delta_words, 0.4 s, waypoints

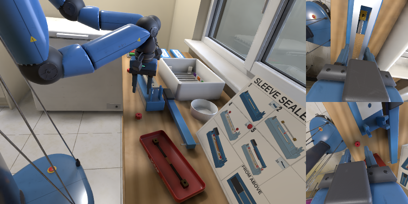R -5 348 617, 0 100 0, 100 0 -3, 44. L 13 371 834, 0 100 0, 97 0 25, 47. Base. Camera 1255, 6 54 84, 99 -11 0

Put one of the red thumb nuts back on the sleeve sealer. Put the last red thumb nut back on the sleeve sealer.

R left 2 down 66 near 23 ccw 16 L down 6 tipaway 0 close 10 B500500500
